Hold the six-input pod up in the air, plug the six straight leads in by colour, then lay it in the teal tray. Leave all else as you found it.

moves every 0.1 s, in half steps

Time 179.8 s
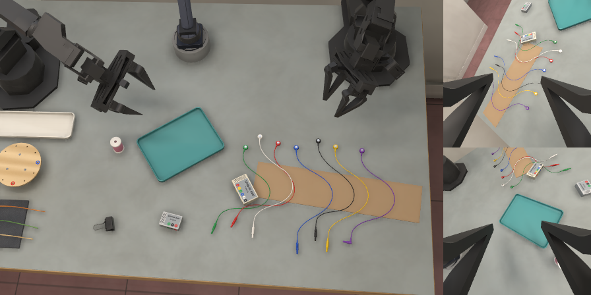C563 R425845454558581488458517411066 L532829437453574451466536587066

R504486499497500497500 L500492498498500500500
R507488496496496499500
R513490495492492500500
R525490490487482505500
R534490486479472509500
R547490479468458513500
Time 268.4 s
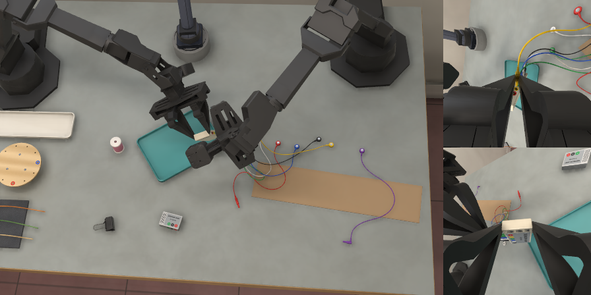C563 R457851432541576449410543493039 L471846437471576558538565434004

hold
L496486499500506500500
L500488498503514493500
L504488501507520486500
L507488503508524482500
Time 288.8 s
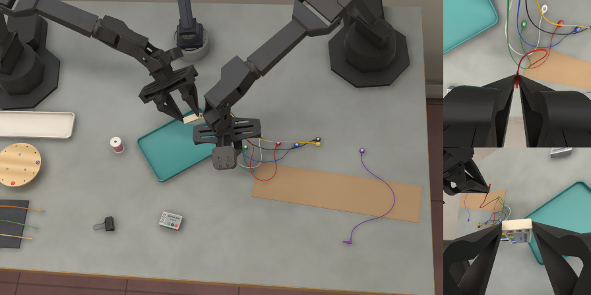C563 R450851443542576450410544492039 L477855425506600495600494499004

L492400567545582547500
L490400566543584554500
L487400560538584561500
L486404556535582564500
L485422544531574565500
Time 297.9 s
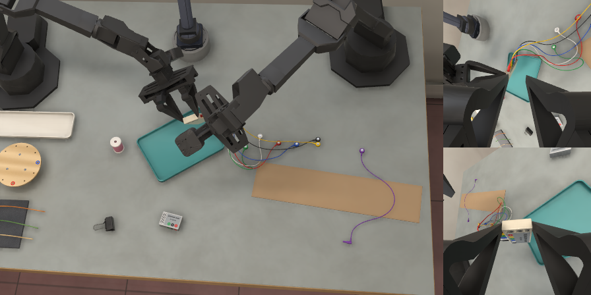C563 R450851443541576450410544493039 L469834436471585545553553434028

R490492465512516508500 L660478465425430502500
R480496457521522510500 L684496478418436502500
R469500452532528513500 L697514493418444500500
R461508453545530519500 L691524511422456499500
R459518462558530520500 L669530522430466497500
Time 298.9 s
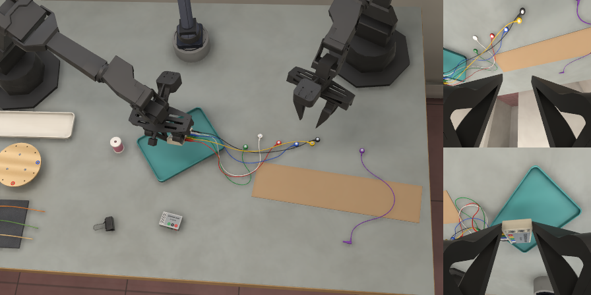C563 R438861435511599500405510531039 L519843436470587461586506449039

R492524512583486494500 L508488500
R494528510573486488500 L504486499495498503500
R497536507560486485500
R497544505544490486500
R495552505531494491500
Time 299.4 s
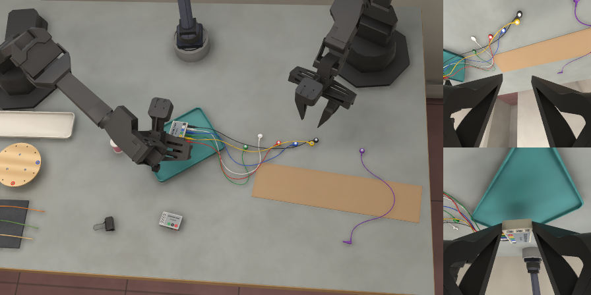C563 R436870438511585552403498523039 L521844436471587459586505449039

R495548503
R498534500509498496500
R500520500
hold
hold
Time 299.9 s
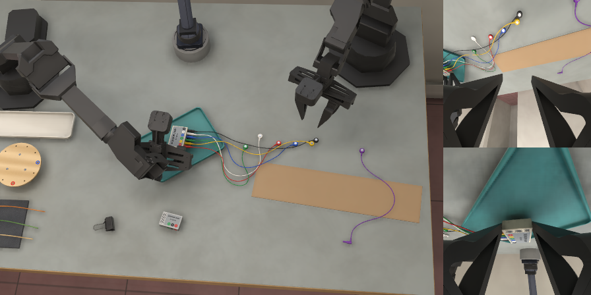C563 R435878439511580559402498521039 L521844436471587459586505449039

hold
R502496498
hold
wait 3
R502496500
R502500500
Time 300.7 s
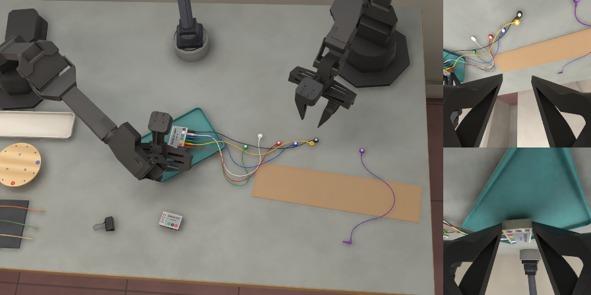C563 R435878439511580559402498521039 L521844436471587459586505449039

R505508503
R506514507
R506514507
R506512507502500498500
R505510505
hold
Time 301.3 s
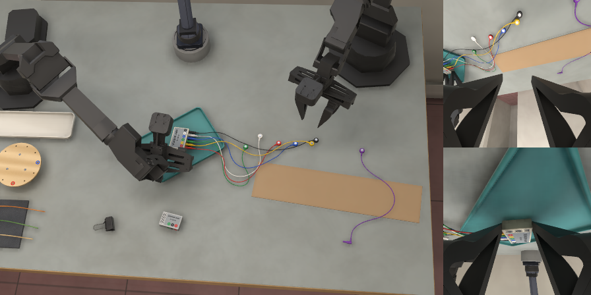C563 R435880439512580559402498522039 L521844436471587459586505449039

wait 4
R509474494494500493500
R513444485490500490511
R513436485489500488500
R513434485
hold
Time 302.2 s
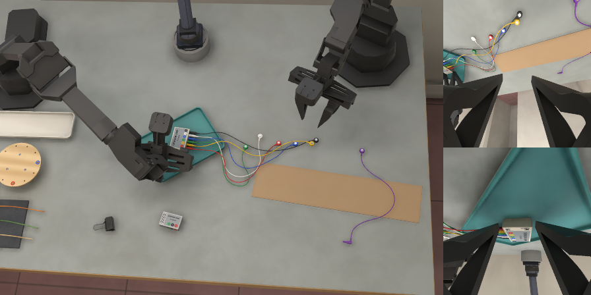C563 R436879439512580559402499522050 L521844436471587459586505449039

R511436485
R511430483
R508422480492502490510
R505408474490502490500
R504392472487504488500
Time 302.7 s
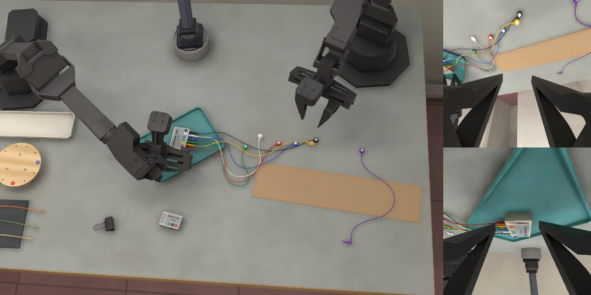C563 R436877438513580559402499522060 L521844436471587459586505449039

R504368472482504483500
R507346476476506477500
R506324482471508470500
R506312489468508466500
R503328495470508468500
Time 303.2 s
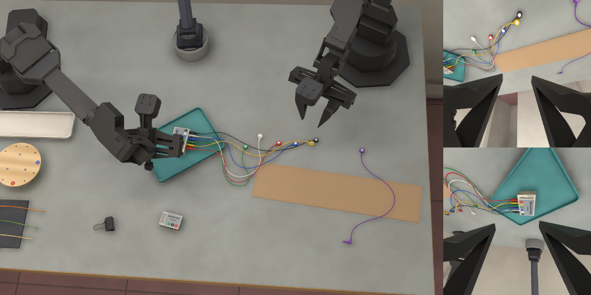C563 R436858434522584550404511525060 L521844436471587459586505449039

R500356500476508473500
R500394500482506482500
hold
R498444500
hold
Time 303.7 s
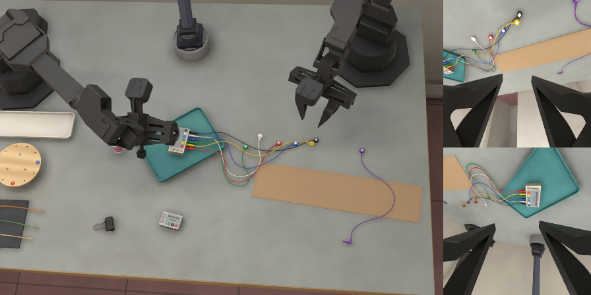C563 R436845434530586542406520526060 L521844436471587459586505449039

hold
hold
hold
hold
hold
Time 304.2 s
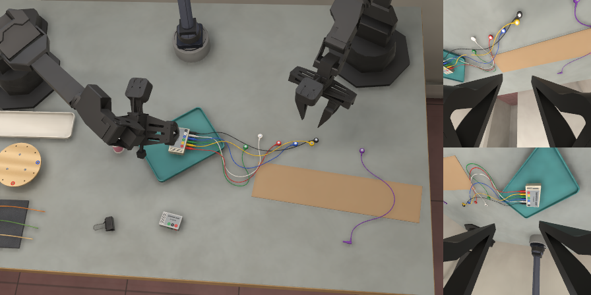C563 R436845434530586542406520526060 L521844436471587459586505449039

hold
hold
hold
hold
hold
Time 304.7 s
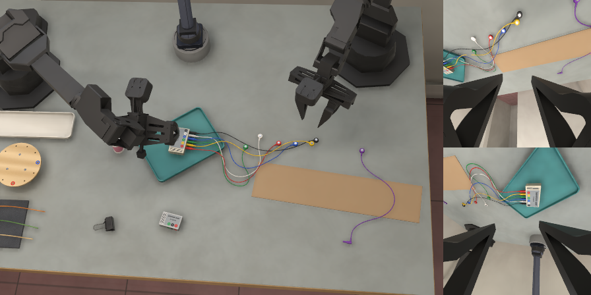C563 R436845434530586542406520526060 L521844436471587459586505449039

done
